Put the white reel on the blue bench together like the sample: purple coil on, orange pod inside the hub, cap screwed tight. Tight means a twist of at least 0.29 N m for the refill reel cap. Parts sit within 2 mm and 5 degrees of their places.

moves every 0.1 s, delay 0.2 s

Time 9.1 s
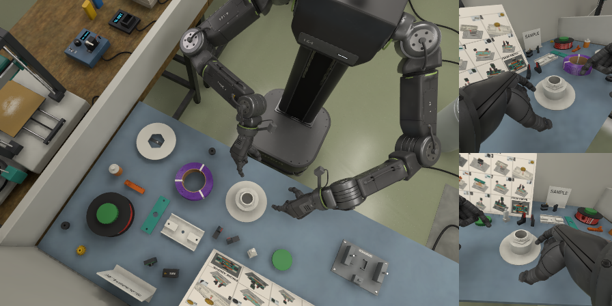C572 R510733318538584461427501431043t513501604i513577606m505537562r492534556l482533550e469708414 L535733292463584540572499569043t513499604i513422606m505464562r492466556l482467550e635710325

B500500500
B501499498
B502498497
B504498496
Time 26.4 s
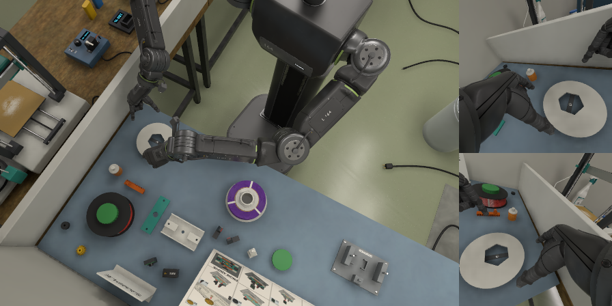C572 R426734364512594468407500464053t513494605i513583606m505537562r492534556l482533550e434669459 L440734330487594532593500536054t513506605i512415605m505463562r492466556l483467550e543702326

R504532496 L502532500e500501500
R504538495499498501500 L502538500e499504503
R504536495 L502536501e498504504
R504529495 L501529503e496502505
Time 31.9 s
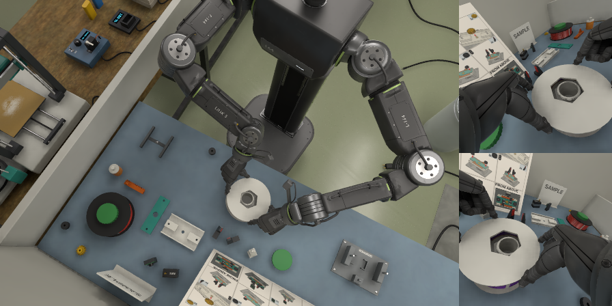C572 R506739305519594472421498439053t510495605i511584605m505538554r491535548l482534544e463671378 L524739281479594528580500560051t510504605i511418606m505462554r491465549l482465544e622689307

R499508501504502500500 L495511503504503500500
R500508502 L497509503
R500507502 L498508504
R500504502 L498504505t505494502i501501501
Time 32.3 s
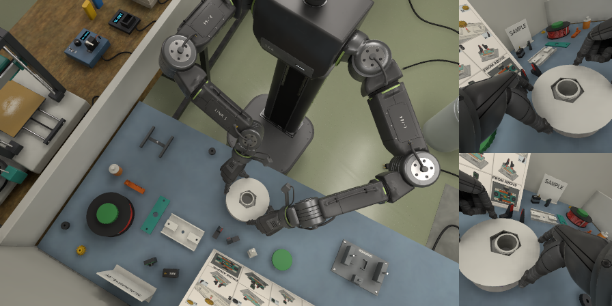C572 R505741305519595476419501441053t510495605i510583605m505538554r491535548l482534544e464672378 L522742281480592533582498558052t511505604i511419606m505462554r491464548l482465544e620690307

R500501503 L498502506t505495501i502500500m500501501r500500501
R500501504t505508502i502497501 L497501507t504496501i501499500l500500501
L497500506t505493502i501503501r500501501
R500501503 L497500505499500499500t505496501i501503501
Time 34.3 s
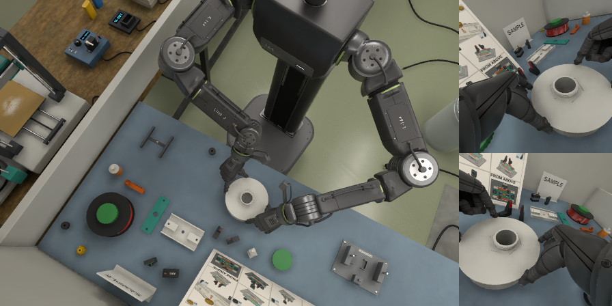C572 R505744307521594472419500441052t510497605i511584605m505538554r491535548l482534544e462674379 L522744282482594528582499558052t511504605i511417606m505462554r492465549l482465544e620690307

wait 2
R499500503t502503501i501498501 L500499500t503497501i501502501
R497500506t499500500i500501500 L503499497t499500500i500501500
R494500510t500499500 L505499493t500501500i500499500
R492499512t500498499i500502499e492495506 L507498491t500502499i500497499
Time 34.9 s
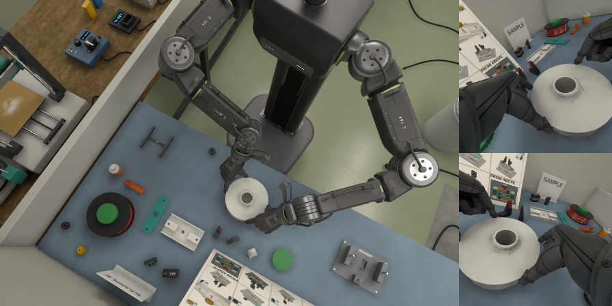C572 R505744307520594472419500441052t511497605i511584605m505538554r491535548l482534544e462674380 L522744282481594528582499558052t511504605i511418606m505462554r492465549l482465544e620690307

R492492512t501495499i500504499m500499503r500500501l500500501 L507492491t500504499i500493498m500500502r500500501l500500501
R494485510t501495499i501504499m500499505r501498503l501498503 L506485493t501505499i501494498m500501504l500502502
R496475507t502496499m500499506r500499505l501499504 L505476495498501499500t501504499m500500505r500500502l500501502
R495468505500500501500t501497499i501503499l500500503 L505472497496502498500i501497499m500500505
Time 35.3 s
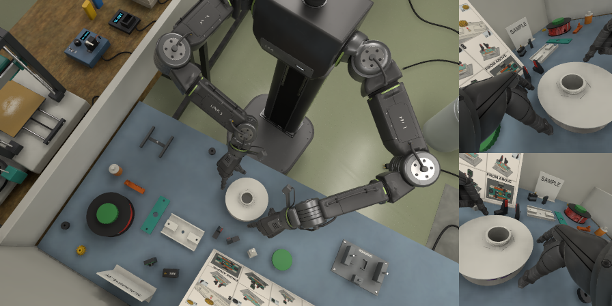C572 R502742310520594472419500441056t511493604i511586605m505537557r491535549l482534545e459672382 L525742278481594528582499558057t511508604i511415605m505463556r492465550l482466545e621689307

R484465508499500504500t501498499m500500503r500499503l500500502e491473511 L507476496491505497500t501501500i501496499m500500504r500500502l500500501
R469466511499500507500r500500502e489463516 L511483494487508496500t501501500m500501503l500500501
R455477516498500510500r500500502l500500501e486465521 L513489492484509495500r500500502l500500501
R447487518498501513500l500500501e482477525 L514492491483510494500l500500501
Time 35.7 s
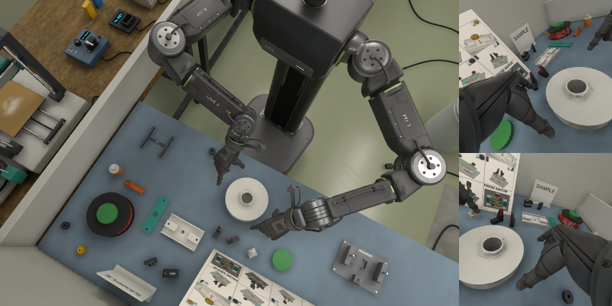C572 R497731312517594471419496441059t512490603i512587604m505537562r492533554l482533548e455663386 L527734276485597520584501554060t512510603i513412604m505463562r492465552l481466547e623686307

R442496520498501514500r500500501l500500501e481487527 L514493492482510494500r500500502l501500501
R441499520498501514500e480494528 L514494491482510494500l501500501
R441499520498500514500l501500501 L515493491482510495500l500500501
R442499520498500515500 L515493491482511495500r500501501l500500501
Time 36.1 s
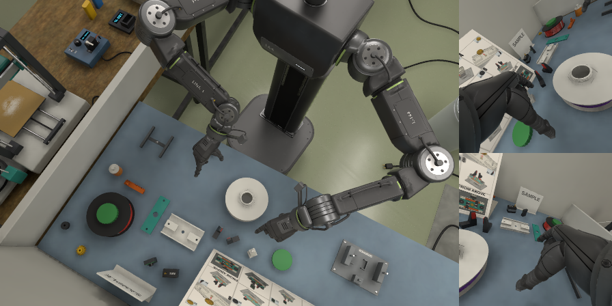C572 R477728318502595468421482442060t512490603i512587604m505537562r491534555l482533549e449657395 L533732272494600501590505542061t513511603i513411604m505464562r492465554l482467548e626684308

R441499520498501515500 L515493492482511494500
R441499520497501515500 L515493492482510494500
R441499520497501514500 L515493491482510494500r500501501l500500501
R441500521497500514500e483514536 L515494492482510495500
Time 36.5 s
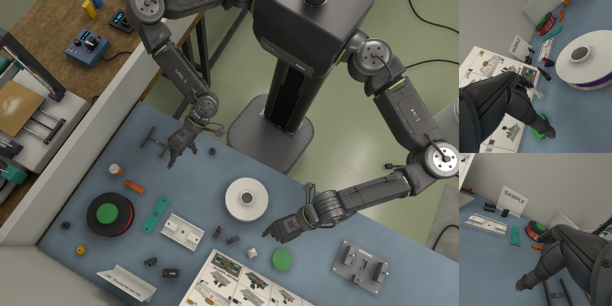C572 R456728324486593465425467443060t512490603i512587604m505537562r492534555l482533550e442657406 L538730268499598480595507529061t513511603i513411604m505464562r492466555l482467549e630682310

R441500521497501514500e482525540 L515494491482510495500
R441500521498501515500e483530543 L515495492482510494500l501501500
R441500520497501515500e487530540 L515494491482510494500
R443501520497501514500e491524536 L515495492482510494500
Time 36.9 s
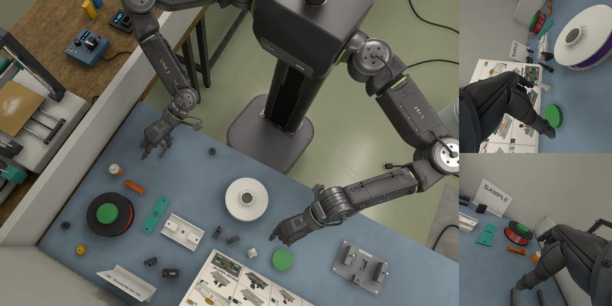C572 R435727330470588462431453444060t512490603i512587604m505537562r492534555l482533550e435663420 L543727264502591459599505516061t513511603i513411604m505464562r492467556l482467550e634680312

R451500517497501512500e494520529 L513495493485508495500
R462500514498500510500e496516523 L510496494489506497500
R478500509e498512513 L506497497493504498500
R489500505 L503499499
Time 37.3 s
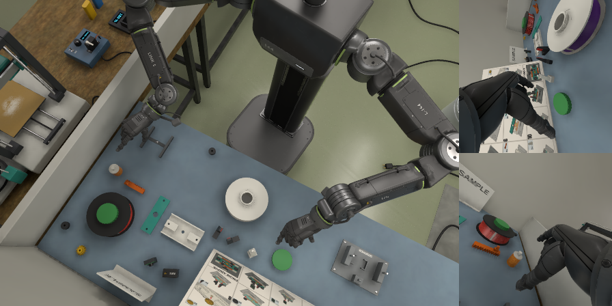C572 R417727336458581460439442446060t512490603i512587604m505537562r492534555l482533550e432671431 L548726260502582443600501505061t513511603i513411604m505464562r492467556l482467550e638679315

hold
hold
R501499500
hold
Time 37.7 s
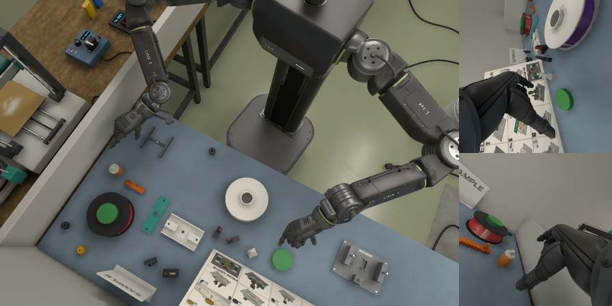C572 R414728336456580460441440446060t512490603i512587604m505537562r492534555l482533550e432672433 L549725260502580440600500503061t513511603i513411604m505464562r492467556l482467550e638679315

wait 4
R500499502 L500499502
L499500502
R499499502
hold
hold
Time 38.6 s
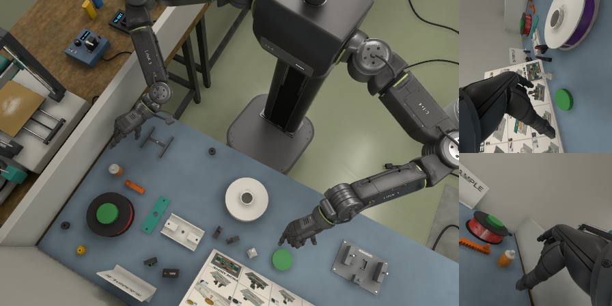C572 R414727336456580460441440446060t512490603i512587604m505537562r492534555l482533550e432672433 L548725260502580440600500503061t513511603i513411604m505464562r492467556l482467550e638679315

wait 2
Ri501502499m500500501
Ri503502500m500501512
Ri505502500m499514531
Ri506502499m499534539
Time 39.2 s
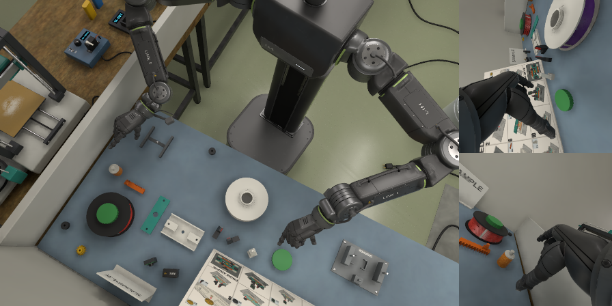C572 R414727337456580460441440446060t512490603i513587605m505536565r492534555l482533550e432672433 L548726260502580441600500503061t513511603i513411604m505464562r492467556l482467550e638679315

Rm500545529
Ri503500500m501537512
Rm501523501
Rm501511499
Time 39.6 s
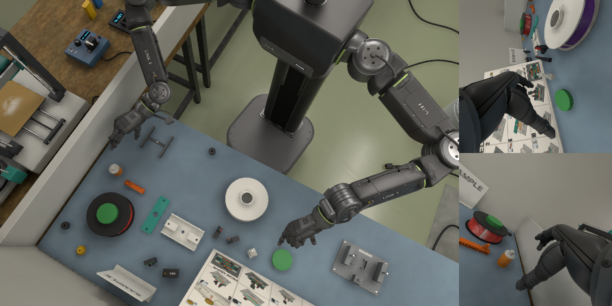C572 R414727337456580460441440446080t512490603i519586605m504579606r492534555l482533550e432672433 L548726260502580441600500503061t513511603i513411604m505464562r492467556l482467550e638679315

hold
Rm500502500
Li501500500m500500504
Li504500500m499494521
Li506500500m499473538
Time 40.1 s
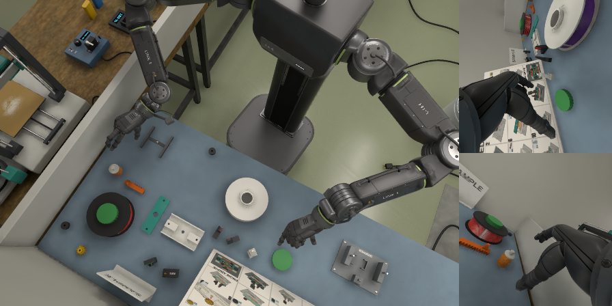C572 R414727337456580460441440446081t512490603i520587605m505590605r492534555l482533550e432672433 L548726260502580441600500503061t513511603i513411604m505464562r492467556l482467550e638679315

Li506499500m501452536
Li502500500
Li501500500m500471504
Lm500487500
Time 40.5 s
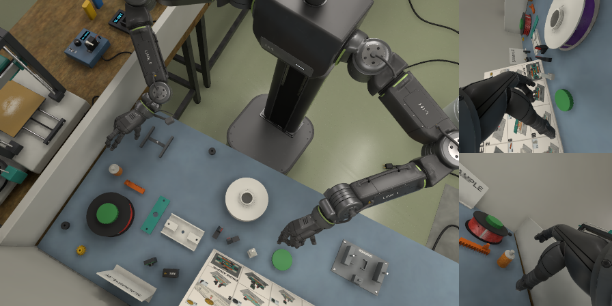C572 R414727337456580460441440446081t512490603i520587605m505590605r492534555l482533550e432672433 L548726260502580441600500503078t513511603i519411604m505430604r492467556l482467550e638679315

Lm500494500
hold
hold
hold
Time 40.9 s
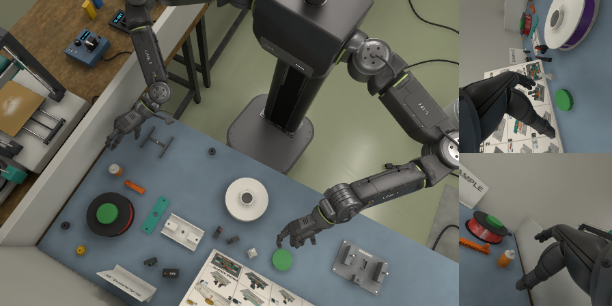C572 R414727337456580460441440446081t512490603i520587605m505590605r492534555l482533550e432672433 L548726260502580441600500503081t513511603i520411604m506410605r492467556l482467550e638679315

R497502496503500497500t500508501i500497500m500496500
R493504491507500493500t500514501i500492500m500491500
R488506485511500488500t500517501i500489500m500487500
R485507482513500486500t500515500m500487500
R484508480514500484500t500513500i500491499m500487500
R484507479514500484500t500512500i500489500m500488500
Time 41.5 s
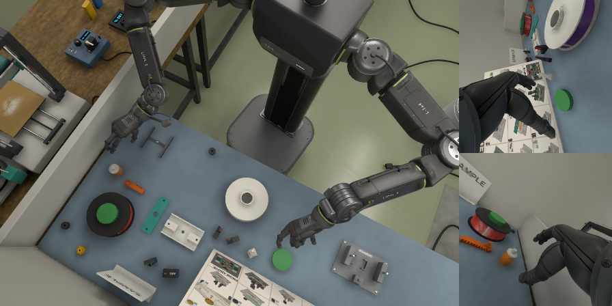C572 R411730333463587467436451441061t513505604i520577606m505579605r492534555l482533550e433670428 L548726260502580440600500503081t513511603i520411604m506410605r492467556l482467550e638679315

R484507479514501484500t500506500i500488500m500488500
R484506479514501484500i500489500m500490500
R484507479514500484500t500502500i500495500m500495500
R485509479513500484500i500497500m500497500
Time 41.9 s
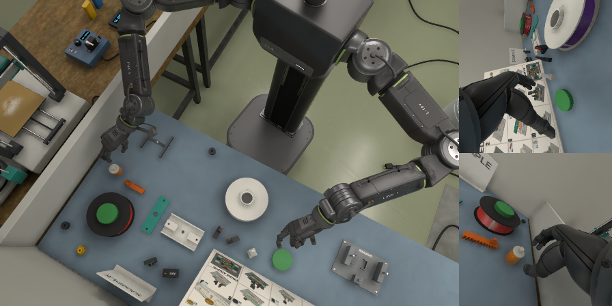C572 R406733326481597484428475435035t513517604i520564605m505564605r492534555l482533550e436666417 L548726260502580440600500503081t513511603i520411604m506410605r492467556l482467550e638679315

R489516484509500487500t500499500m501500500
R494522490506500492500t500503500i500497500m500498500l500500499
R498519497503500496500t500501500i500499500m500499500l500499500
Rt500503500i500498500l500499500
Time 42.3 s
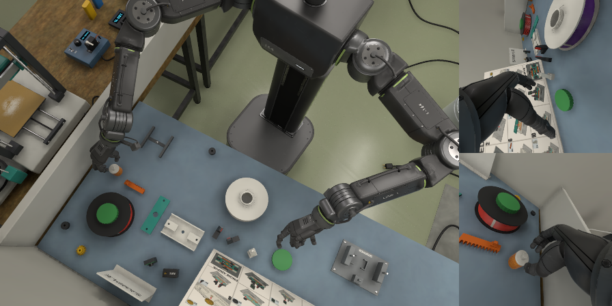C572 R402738319498600498426498433030t513517604i520560605m505560605r492534555l482533550e441670404 L548726260502580441600500503081t513511603i520411604m506410605r492467556l482467550e638679315

Rt500501500i500501500l500500501
hold
hold
R500500501
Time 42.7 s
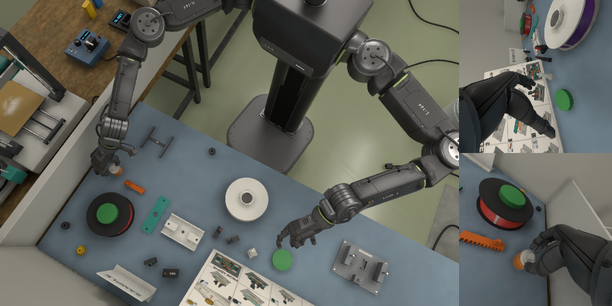C572 R401742319500600500426500433027t513520604i520558605m505559605r492534555l482532550e442673402 L548726260502580441600500503081t513511603i520411604m506410605r492467556l482467550e638679315

hold
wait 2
R501499502t500502500i500497500m500498500
R501498503t500504500i500495500m500496500
Ri500495500m500496500
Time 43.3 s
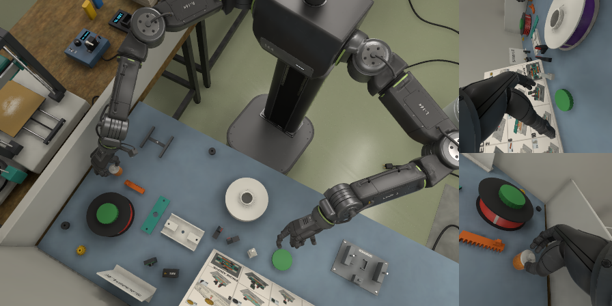C572 R401742319500600500426500433027t513520604i520559605m505559605r492534555l482533550e442673402 L548726260502580441600500503081t513511603i520411604m506410605r492467556l482467550e638679315

Rt500504500i500495500m500496500
Rt500503500i500495500m500496500
Rt500503500i500494500m500496500
Rt500503500i500494500m500496500
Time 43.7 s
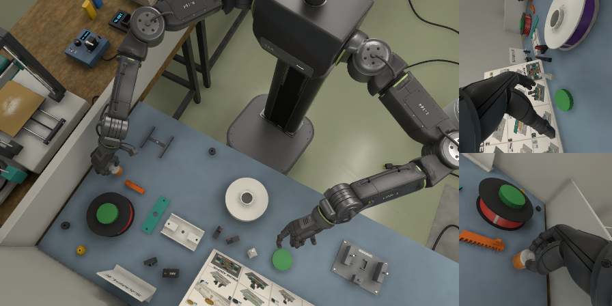C572 R401742319500600500426500433017t513524604i520553606m505554605r492534555l482533550e442672403 L548726260502580441600500503081t513511603i520411604m506410605r492467556l482467550e638679315

Rt500504500i500494500m500496500
Rt500504500i500494499m500495500
Rt500499500i500499499m500495500
Rm500495500
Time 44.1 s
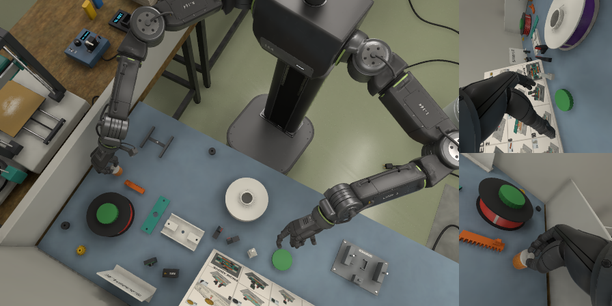C572 R401742319500600500426500433009t513527605i520547606m505549605r492534555l482533550e442672403 L548726260502580441600500503081t513511603i520411604m506410605r492467556l482467550e638679315

R501497501m500495500
R501487501t501507498i499497499m500500499l500500499
R501473501t501513497i499494499m500499498r500500498l500500498
R504460501500499500500t500509498i499496499m500501499l501500498
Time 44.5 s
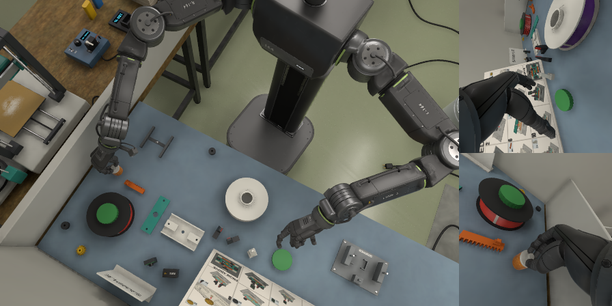C572 R401741319500600500426500433008t513525605i520547605m505544606r492534555l482533550e442672403 L548726260502580441600500503081t513511603i520411604m506410605r492467556l482467550e638679315

R509454500500498500500i499495499m500498499r500500497l501500498
R520458498500495500500t501507498i498494498m500496498l501500498
R533467494500491500500t501508498i498493498r500500498l500500498e500479505
R543480492500488500500t502510497i498493497r500500498l500500498e501483503
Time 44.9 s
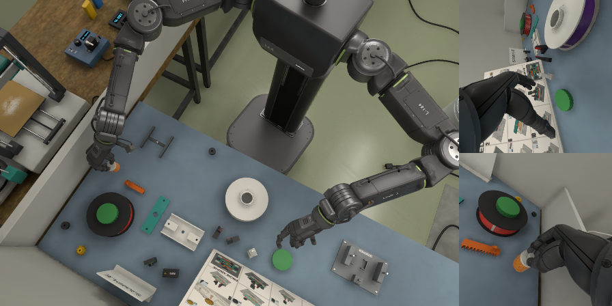C572 R403728318500600500426500432006t512528604i521547606m505546605r492533553l482533548e440665406 L548726260502580441600500503081t513511603i520411604m506410605r492467556l482467550e638679315

R549490490500487500500t502511497i498492497m499495498r500500498l500500498e502488500
R552496490500486499500t502512497r500500498e503491497
R552499489500486499500t502512496r500500498l500501498
R552500489500486499500r500501498
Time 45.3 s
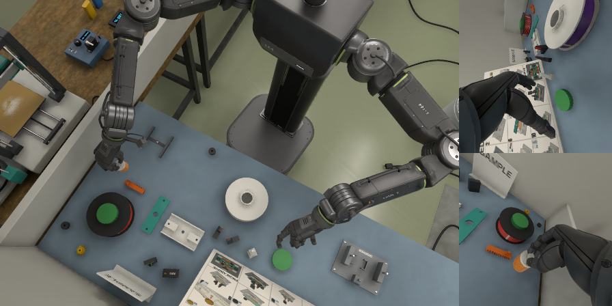C572 R418722315499600500436500423005t512528604i520546606m505545605r492533550l482533546e441659407 L548726260502580441600500503081t513511603i520411604m506410605r492467556l482467550e638679315

R553500489500486499500
R553499490500485500500
R552499490500485500500e507497488
R552500490500486500500m500496498r500501499l500501499e509496486
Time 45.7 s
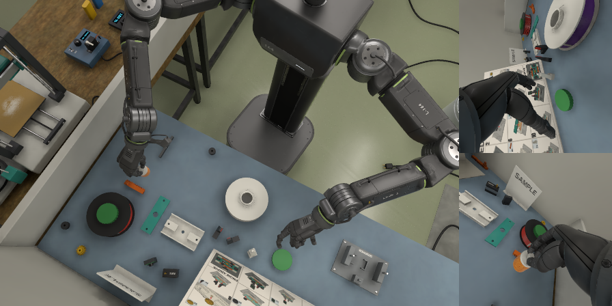C572 R436721311500600500450500413005t512529604i520547606m505545605r492534548l482534544e442658405 L548726260502580441600500503081t513511603i520411604m506410605r492467556l482467550e638679315

R552500489500486499500e510497484
R552499489500486499500e511498483
R552499489500486499500e511500483
R552499490500486500500e513499481 L500499502
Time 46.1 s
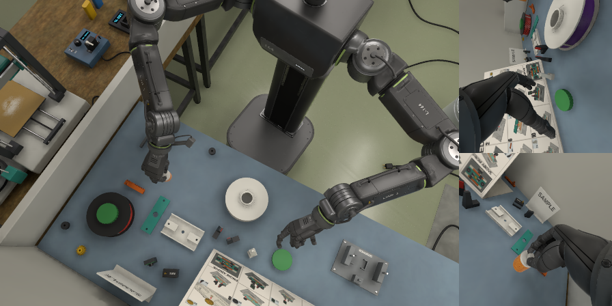C572 R452722308499600500464500407005t512529604i520547606m505545605r492535548l482535543e445656401 L548726260502580441600500503081t513511603i520411604m506410605r492467556l482467550e638679315

R552499490500486500500i498491497r499501499
R551499490500486500500
R552499490500486499500
R552499490499486499500
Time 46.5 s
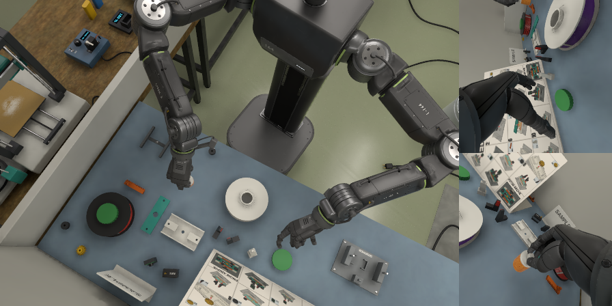C572 R472721303499600500482500402005t512529604i520547606m505545605r491535547l482535543e450656393 L548726260502580441600500503081t513511603i520411604m506410605r492467556l482467550e638679315

R552500490499486499500e519503478
R552500489499486499500e522502477
R551499489500486500500
R551499489500486500500
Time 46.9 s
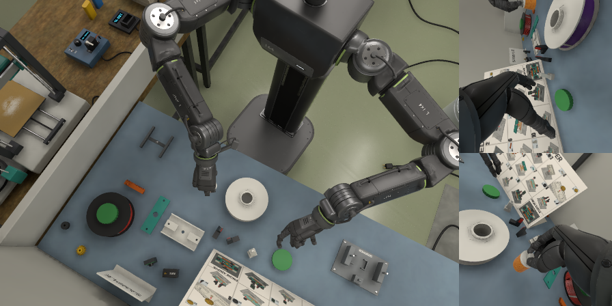C572 R490721299500600500499500400005t512529604i520546606m505545605r491536547l482535543e457657386 L548726260502580441600500503081t513511603i520411604m506410605r492467556l482467550e638679315

R550500491500486500500
R541506493499489499500
R529512495499492499500
R516511498t501511497i498491496m500497498
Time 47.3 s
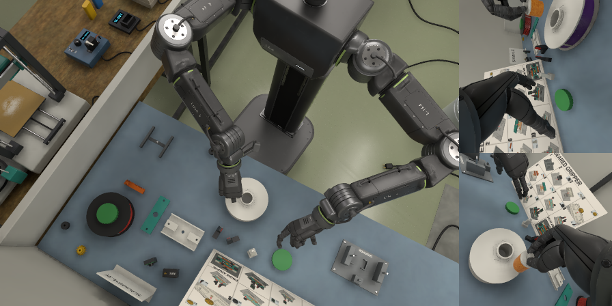C572 R508722295500600501515501401005t512529604i520546606m505545605r491536547l482535543e464659379 L549726260502580441600500503081t513511603i520411604m506410605r492467556l482467550e638679315

R507505500500498500500
hold
hold
hold
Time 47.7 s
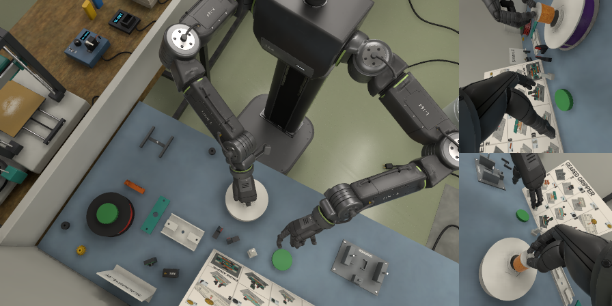C572 R513725294500600500521500402005t511528604i520546605m505545605r491536547l482535543e467661377 L548726260502580441600500503081t513511603i520411604m506410605r492467556l482467550e638679315

hold
Rt503511497
R499499502
hold
hold
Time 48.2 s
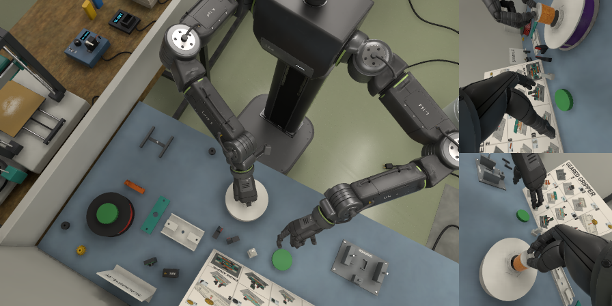C572 R514725294500600500521500402005t511528604i520545605m505545605r491536547l482535543e467661377 L548726260502580441600500503081t513511603i520411604m506410605r492467556l482467550e638679315

hold
R499501502499500498500
R499503502498500496500
R499505502498500495500e496507501
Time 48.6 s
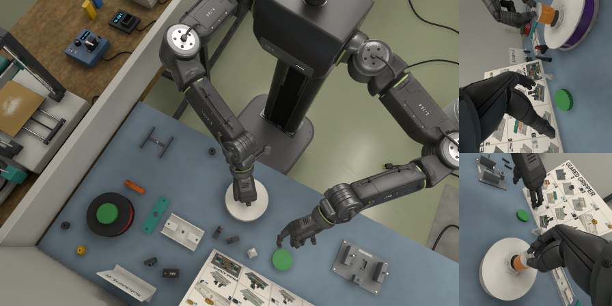C572 R513725294501600500521500402005t512528605i520546605m505545605r491536547l482535543e466661377 L548726260502580441600500503081t513511603i520411604m506410605r492467556l482467550e638679315

R499508501499500496500e498505501
R500512501t504512496m500497499e501508498
R500517502e501511498
R500523502e502515497
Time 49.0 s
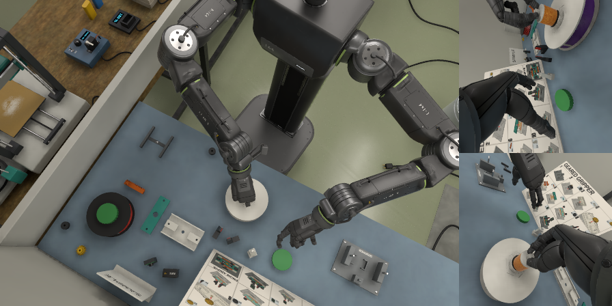C572 R513728294506600499521498402005t512528604i520546605m505545605r491536547l482535543e465663378 L548726260502580441600500503081t513511603i520411604m506410605r492467556l482467550e638679315

R498530502t502510497e504517495
R498529501t501511496i498492497m500495497
R499518501
R500509503
